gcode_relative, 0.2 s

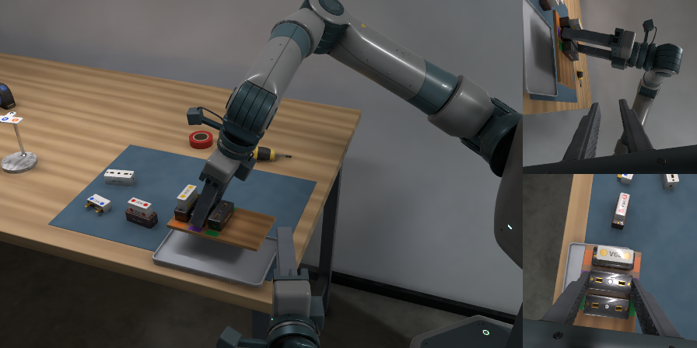R 701 -281 86, 28 -25 -93, -68 -73 -1, 65. L 638 -47 170, -34 -94 0, 0 0 100, 31. Camera 909 549 761, -30 -76 -57, -93 36 0

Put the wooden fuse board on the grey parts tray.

T1 G91 G1 X4.7 Y4.6 Z-15.5 A-0.5 B0.1 C0.7 S54.6
T2 G91 G1 X0.0 Y-0.1 Z0.0
